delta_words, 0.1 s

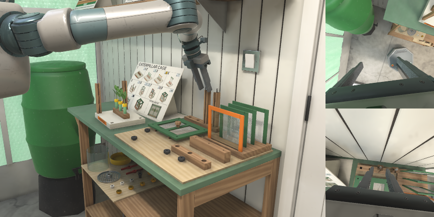R 192 255 1287, 35 91 23, 55 0 -83, 45. L -771 117 1492, 0 100 0, 86 0 -52, 128. Base. Camera 456, 0 26 96, 100 0 0

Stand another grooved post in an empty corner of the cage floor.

R right 5 down 9 away 2 L right 0 B500500500
